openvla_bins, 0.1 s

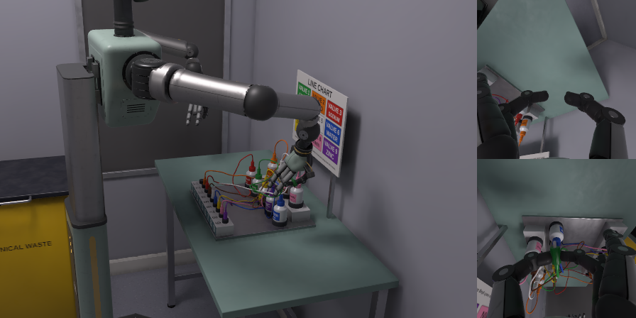R 190 90 1834, -14 78 61, -91 14 -39, 6, tips 0 -14 128, 23 80 145, 0 10 130, -23 78 145. L -165 -181 2425, 15 94 31, 36 -34 87, 22, tips 0 21 129, 23 -102 129, 0 -19 131, -23 -100 131. Base. Camera 993, 3 -92 -39

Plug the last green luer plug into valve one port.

115 113 133 141 136 135 0 128 128 128 128 128 128 128 128 128 128 128 128 128 128 128 128 128 128 45 128 128 128 128 128 128 128 128 128 128 128 128 128 128 128
